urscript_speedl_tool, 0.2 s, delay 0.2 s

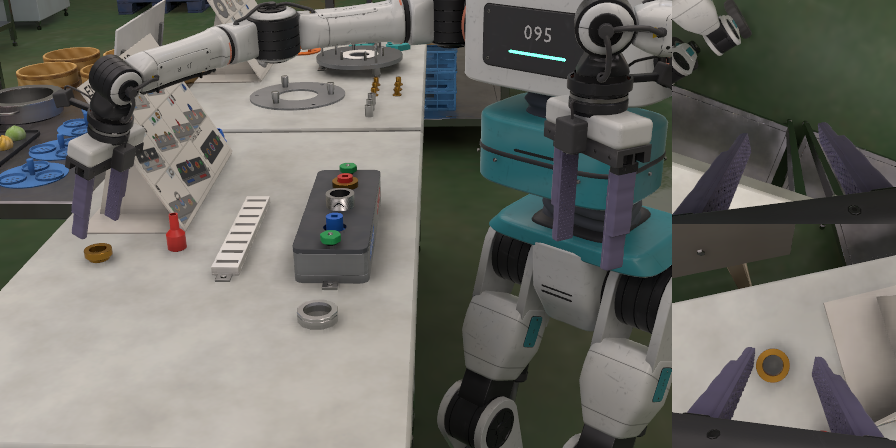R -418 569 1336, -30 94 16, 47 -1 88, 68. L 277 459 951, -1 100 -1, 40 0 -92, 80. Base. Camera 633, -2 41 91, 100 4 0

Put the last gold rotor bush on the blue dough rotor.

speedl(in_tool([0.000, 0.000, 0.000, 0.00, 0.00, 0.00]), a=5) # right
rq_move(120) # right
speedl(in_tool([0.000, 0.000, 0.000, 0.00, 0.00, 0.00]), a=5) # left
rq_move(96) # left
set_base([0.000, 0.000, 0.00])
